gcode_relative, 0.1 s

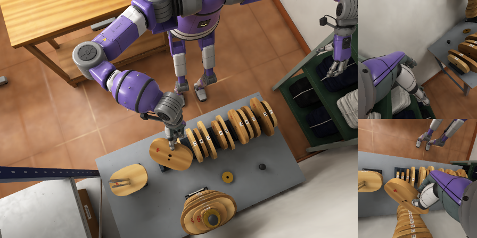R 525 -275 347, 76 -20 -62, -53 36 -77, 5, tips 16 33 124, 15 61 125, 7 45 63, -10 43 56. L 366 428 323, 0 0 -100, -100 0 0, 96, tips 15 12 123, 21 -106 124, 4 -106 125, -13 -107 122. Base. Camera 630 -283 1187, -23 6 -97, 28 96 0

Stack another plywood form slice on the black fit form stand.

T1 G91 G1 X-0.1 Y-6.9 Z7.6 A-1.8 B-2.2 C2.9 S0.0
T1 M100 (thumb) -1.1 0.1 0.6
T1 M100 (index) -0.1 -1.0 -0.4
